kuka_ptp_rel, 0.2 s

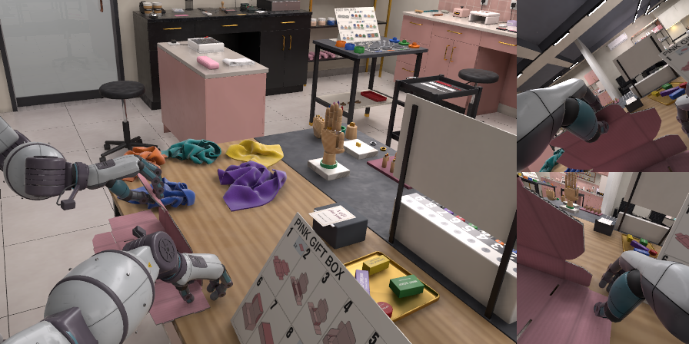R joints 20 55 -47 116 16 -46 69, 530 -206 26, 7 28 -96, 100 -3 6, 34, tips 21 31 153, 30 86 154, 6 86 154. L joints 30 28 -74 132 -45 -92 71, 477 -27 212, 64 4 -77, -77 -4 -64, 0, tips 22 -51 151, 29 -70 154, 6 -71 153. Torso joints 566. Base. Camera 223 -1066 794, 42 80 -44, 89 -45 3

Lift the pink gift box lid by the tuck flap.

R: PTP_REL {A1 0.05, A2 0.00, A3 -0.02, A4 -0.12, A5 0.11, A6 0.10, A7 -0.05}
R: GRIP(35.9)
L: PTP_REL {A1 0.03, A2 -0.17, A3 -0.01, A4 -0.08, A5 0.02, A6 -0.07, A7 -0.11}
L: SET_index({index_x 1.0, index_y -1.3, index_z -0.4})
L: SET_middle({middle_x 0.8, middle_y -1.5, middle_z 0.1})
